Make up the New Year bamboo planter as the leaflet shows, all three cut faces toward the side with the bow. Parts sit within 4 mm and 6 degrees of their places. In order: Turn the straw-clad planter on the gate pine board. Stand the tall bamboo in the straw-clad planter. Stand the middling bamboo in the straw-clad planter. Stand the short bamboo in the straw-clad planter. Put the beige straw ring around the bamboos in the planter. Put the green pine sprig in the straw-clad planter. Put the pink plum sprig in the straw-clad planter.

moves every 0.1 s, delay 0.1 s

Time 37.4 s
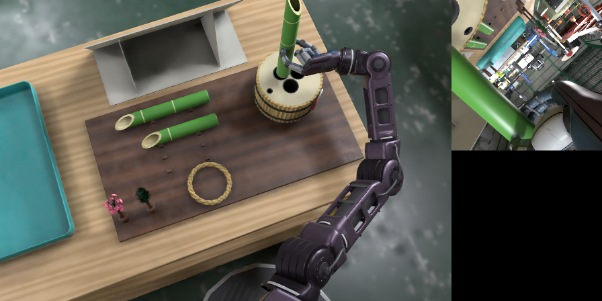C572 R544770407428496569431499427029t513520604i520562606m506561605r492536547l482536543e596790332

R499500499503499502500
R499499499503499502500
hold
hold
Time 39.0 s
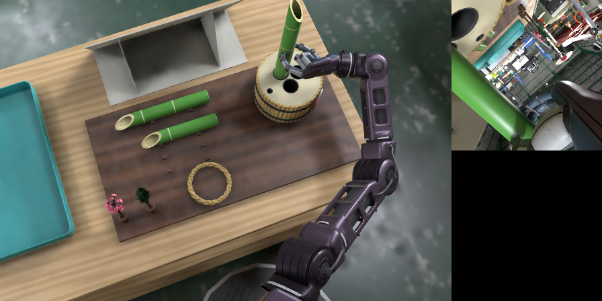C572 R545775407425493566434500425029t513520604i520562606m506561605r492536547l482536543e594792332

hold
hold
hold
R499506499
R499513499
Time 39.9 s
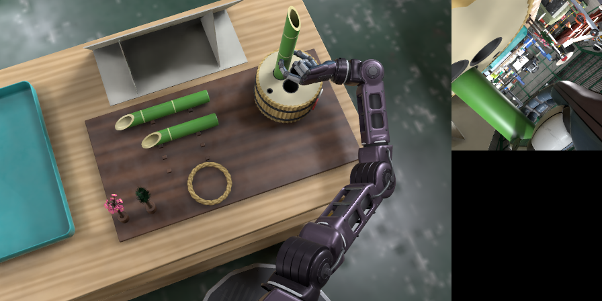C572 R545785407425492566434500425029t513520604i520562606m506561605r492536547l482536543e593796331

R499514499
R499508499t500519495i500489498m499490497
R499503499t500506499i500496499m500497499
Rt500499500i500501500m500501500
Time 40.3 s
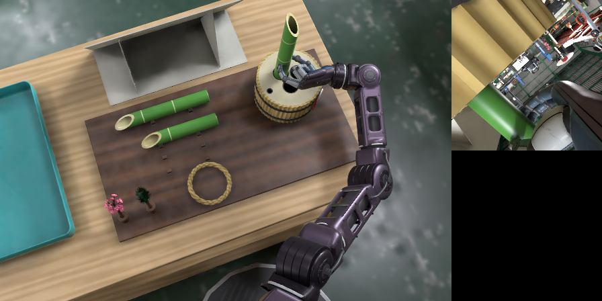C572 R545789407425492566434500425030t513519604i520562606m505561605r492536547l482536543e593798331

Rt500497500i499504500m500503500
Rt500496500i499505500m500505500
Rt500492500i500507500m500508500r500499504l500498502
Rt500494500i500502500m500504500r500499503l500499502
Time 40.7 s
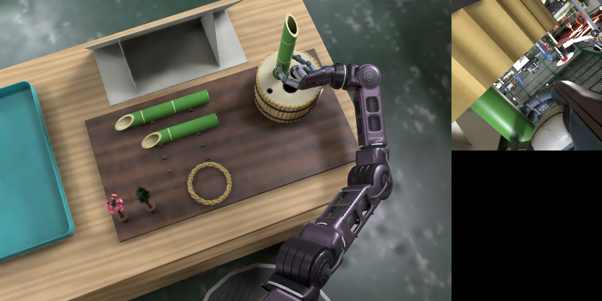C572 R545789407425493566434500425040t513515605i519567606m505567605r492536547l482535543e593798331

R499500499m500501500r500498506l500499504
R500500498t500499500m500498500r500500503l500499502
R505498493r499501503l501498503
R512496487500501500500t500498500i500502500m500502500r500500502l501499503
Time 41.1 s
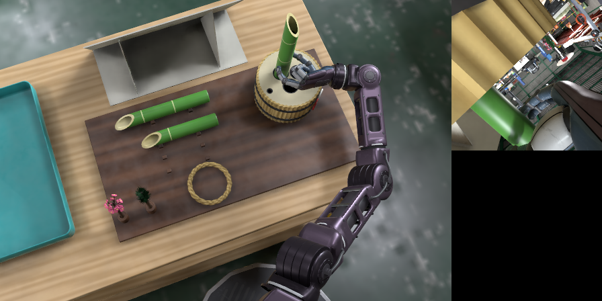C572 R545789406425493566434500425044t513511605i520567606m505567605r492535553l482533547e593798330

R517495481499501500500r500500502l501500503e516502483
R518494478498501499500l500500502e518500480
R510493479494503496500r500499501e519498479
R500493481490505494500e519495479
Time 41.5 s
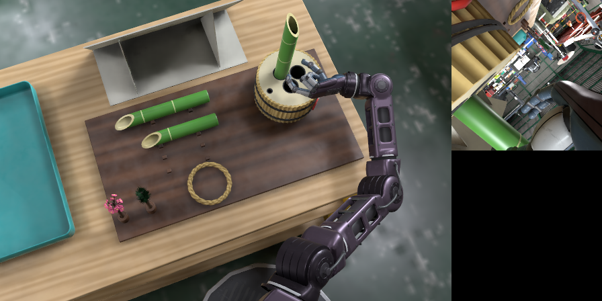C572 R552787399427497568432499427048t513509605i520569606m505570605r492535555l482533550e600799322

R493493481487506492500e519492480
R490492480486505491500e518486484
R488492479485503490500
R487493479484501491500
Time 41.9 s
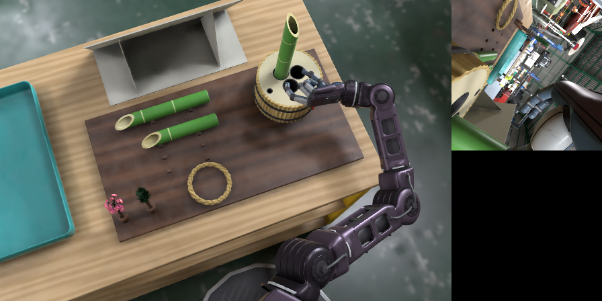C572 R548785390434522571426493433048t513509605i520569606m505570605r492534555l482533550e608793314

R486494479484499491500
R486494478484498491500
R487494477484497491500
R488494477485496492500
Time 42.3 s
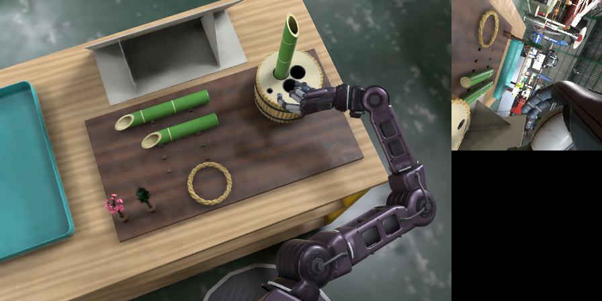C572 R544784382436543564426488434048t513509605i520569606m505570605r492534555l482533550e612784313

R490495480487496494500
R491496484490497495500
R494497490494498497500
hold
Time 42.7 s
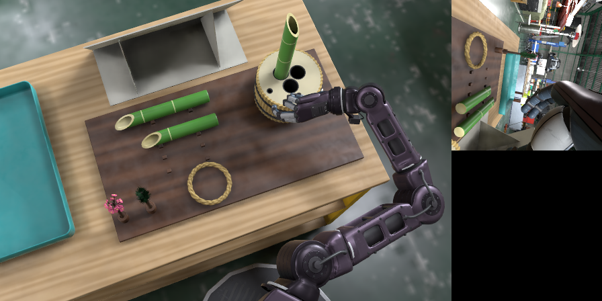C572 R541782375437556554428483433048t513509605i520569606m505570605r492534555l482533550e613779313

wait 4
R498500500
hold
hold
R499500500
hold
hold
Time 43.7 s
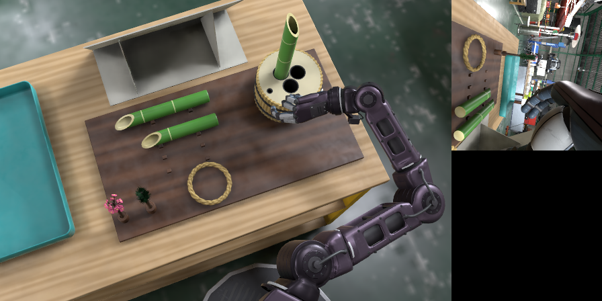C572 R541782376437556553428483433048t513509605i520569606m505570605r492534555l482533550e613779314

R499498499e500495501
R499493499e500490500
R499485499e500484500
R498478499e500478501
R498472499e499476502
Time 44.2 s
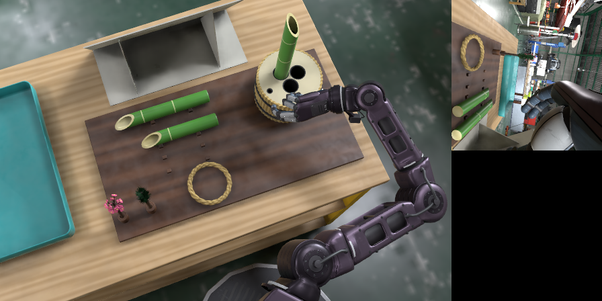C572 R541778376437556554428483433048t513509605i520569606m505570605r492534555l482533550e613773313

R499472500e499475502
R499474500e499476501
R499474500e499475501
R498475499e500476500
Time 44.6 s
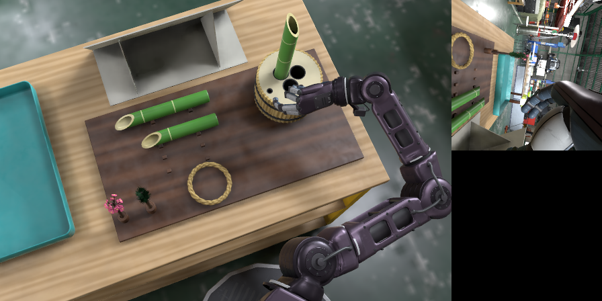C572 R541768376437556553428483433048t513509605i520569606m505570605r492534555l482533550e613763314

R499476499e500477501
R499481499e500480500
R499481500e499481501
R498484500e499481500
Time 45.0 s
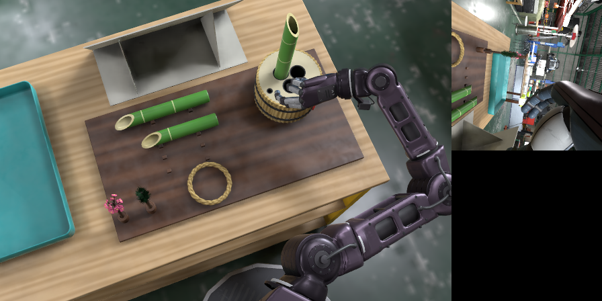C572 R541759376437556553428483433048t513509605i520569606m505570605r492534555l482533550e613754314

R498489499e499486501
R499496499
hold
hold
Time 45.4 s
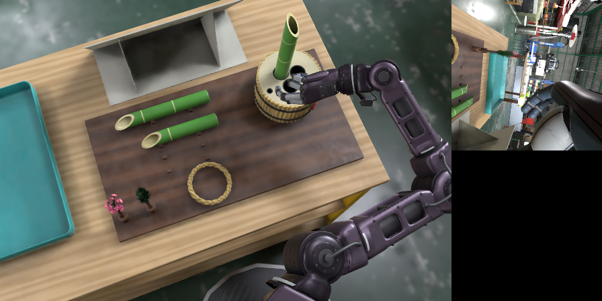C572 R541755375437556554428483433048t513509605i520569606m505570605r492534555l482533550e613751313

hold
hold
R491504502497501498500
R483509505493503496500
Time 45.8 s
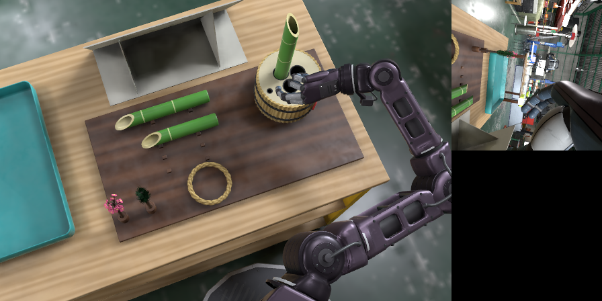C572 R539756376438558553427482434048t513509605i520569606m505570605r492534555l482533550e613750314

R474515509489506493500
R468518511487507491500
R465521512486508490500
R464521513486509490500
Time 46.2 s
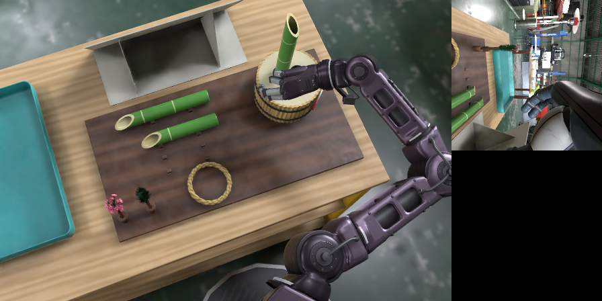C572 R527765381451574546419480445048t513509605i520569606m505570605r492534555l482533550e609744323

R464521513486510490500
R464521512486511491500
R465521511487512491500
R465521511487513491500
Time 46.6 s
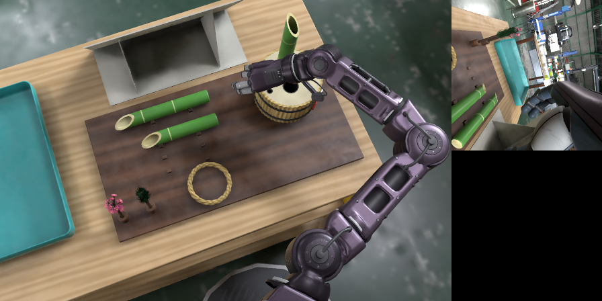C572 R516773385465586537410482459048t513509605i520569606m505570605r492534555l482533550e599737335

R466520510488514492500
R466520510488514492500
R468519509489515493500
R469518508490516493500
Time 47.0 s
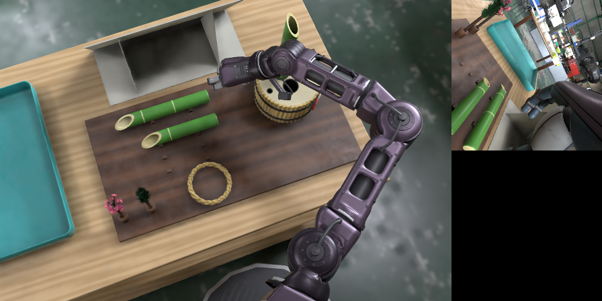C572 R503781389482595526403487480048t513509605i520569606m505570605r492534555l482533550e586736345

R470518507491516493500
R471517506492516493500
R472517506492517493500
R473516505493518493500
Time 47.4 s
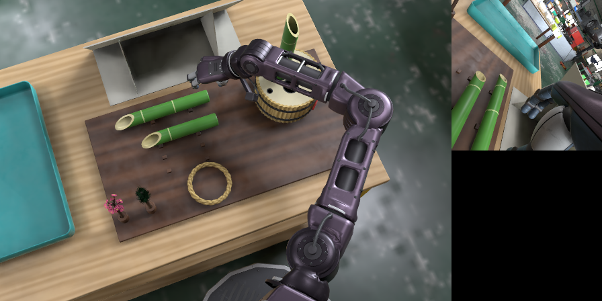C572 R492789392496599516400495504048t513509605i520569606m505570605r492534555l482533550e573739351

R474516504495518493500
R474515504496518493500
R475515503496518493500
R475514502497519494500
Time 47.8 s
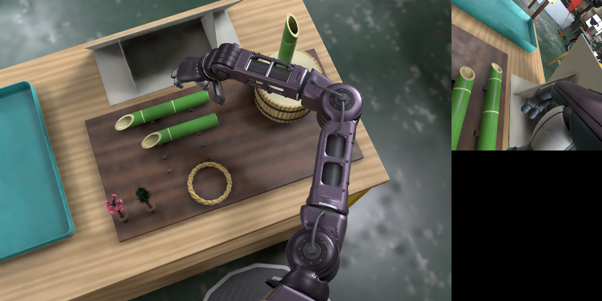C572 R482796394509599508404506528048t513509605i520569606m505570605r492534555l482533550e560742355

R476514501498519494500
R477514501499519493500
R478513501500519493500
R478513500501519494500
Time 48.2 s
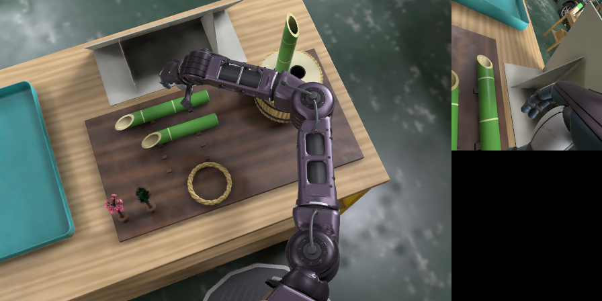C572 R473802394519598502416516552048t513509605i520569606m505570605r492534555l482533550e546745356

R480513498502519494500e465503498
R481513498503519494500
R482512498504518494500
R483512497504518494500
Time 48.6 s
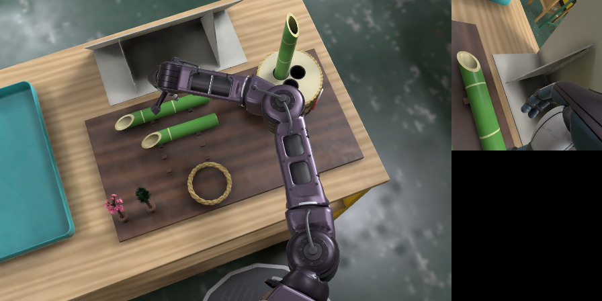C572 R466807394528596498434520572048t513509605i520569606m505570605r492534555l482533550e532746355

R485512496504518494500
R485512496505518494500
R487510496505516495500
R488509496505514496500
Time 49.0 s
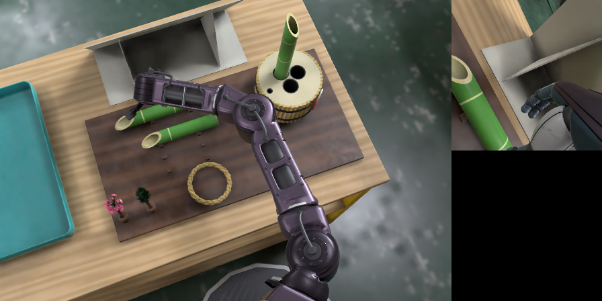C572 R459812393535594496457520588048t513509605i520569606m505570605r492534555l482533550e517750350

R492507497504511497500
R494505497503509498500
R497502498502505499500
hold
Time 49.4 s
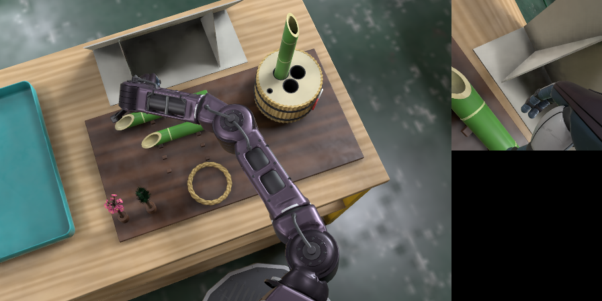C572 R457814392537593495467518593048t513509605i520569606m505570605r492534555l482533550e510752346

hold
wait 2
R501499498
R502498498
hold
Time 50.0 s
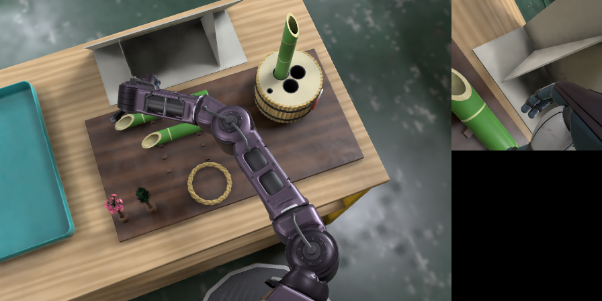C572 R457815392537593495467518593048t513509605i520569606m505570605r492534555l482533550e510752347

hold
hold
R504509498
R508518498501500499500
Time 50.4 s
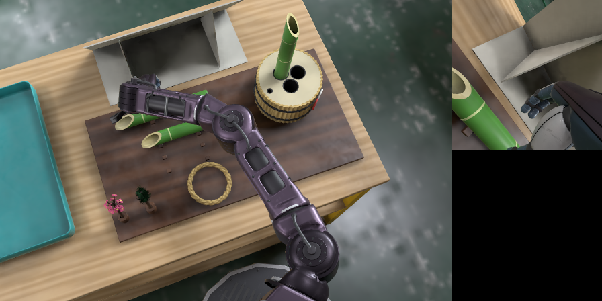C572 R458814392537593495467518593048t513509605i520569606m505570605r492534555l482533550e511752347

R510524498
R510524498
R509522498
R508518498t500504500i500496500m500495500
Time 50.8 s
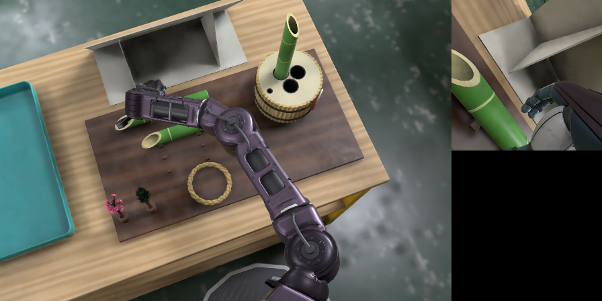C572 R461824392538592496467517593048t513509605i520569606m505570605r492534555l482533550e512757346

R505511498t500507500i500497500m500497500
R503506499t500504500i500496500m500496500
Rt500509499i500496499m500496499
R501500499t499500500i500499500m500500501
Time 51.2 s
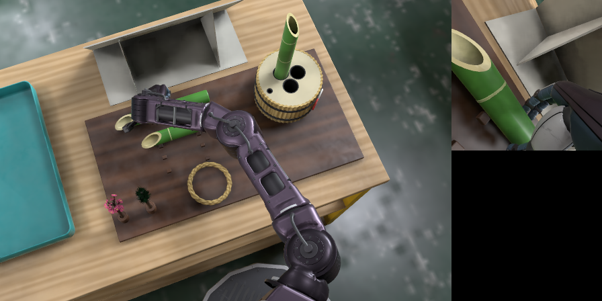C572 R463829392538592496467517593039t513514605i520566606m505566605r492534555l482533550e513759346

Rt500499500m500500501
Rt500498500i500496500m500496500
Rm500495500
Ri500495500m500494500
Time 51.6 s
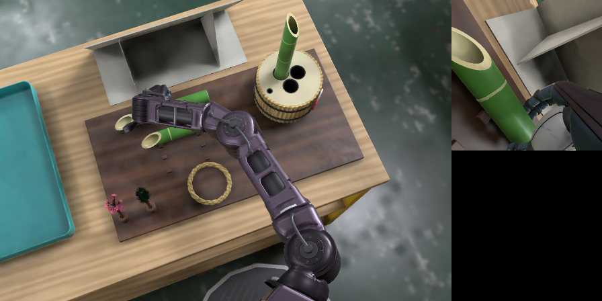C572 R463829392538592496467517593036t513514604i520563605m505563605r492534555l482533550e513759346

Rt500505500i500498500m500499500
Rt501516497i500494499m500494498r500500498l500501499
Rt502525493i499489497m499490496l501500498
R501493498t502526492i499488496m499488495r500500497
